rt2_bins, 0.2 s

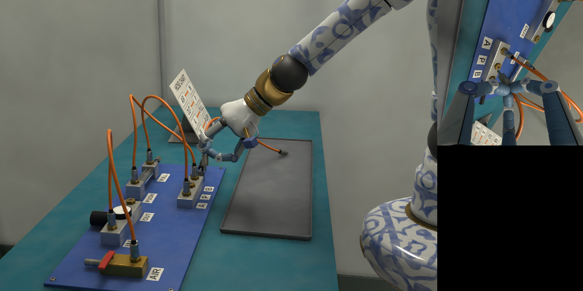R 572 -1 120, 70 -1 -72, 71 -8 70, 3, tips 0 -9 130, 9 2 133, -9 2 133. Base. Camera 385 995 497, 15 -93 -34, -99 -15 0

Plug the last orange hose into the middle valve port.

0 134 127 127 119 120 138 255 128 128 128 128 128 128 128 128 128 128 128 128
